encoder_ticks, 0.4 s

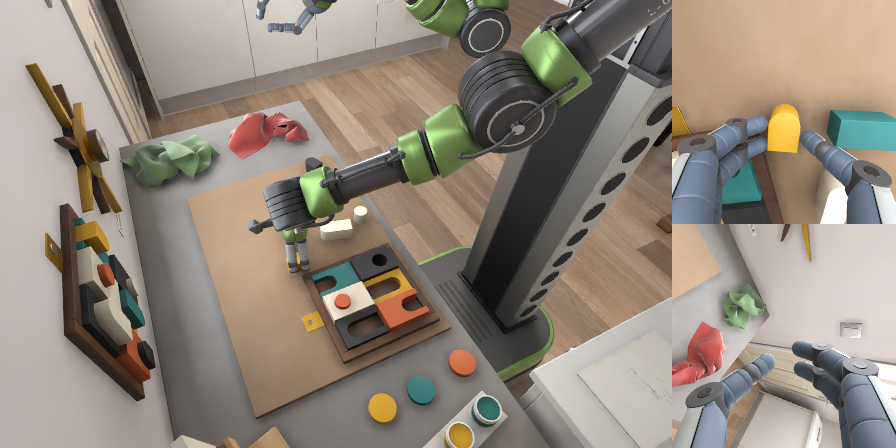R joints 25 -11 141 0 -110 0, 456 -398 1162, 78 -37 -50, 45 -22 87, 17, tips 0 -17 145, 12 16 146, -12 17 147. L joints -22 33 33 42 -67 79, 559 -43 826, 0 2 -100, -27 -96 -2, 32, tips 0 25 145, 12 -24 146, -12 -24 147. Torso joints 778. Base. Camera 700 478 1542, -27 -60 -76, -91 42 -1
2336,1928,3649,2051,796,2052,17,0,-17,145,12,16,146,-12,17,147,1797,2426,2419,2528,1281,2950,32,0,25,145,12,-24,146,-12,-24,147,778,0,0,2048

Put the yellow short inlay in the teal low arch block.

2336,1928,3649,2051,796,2052,17,0,-17,145,12,16,146,-12,17,147,1798,2406,2475,2518,1253,2975,13,0,18,143,12,-19,145,-12,-17,145,778,0,0,2048
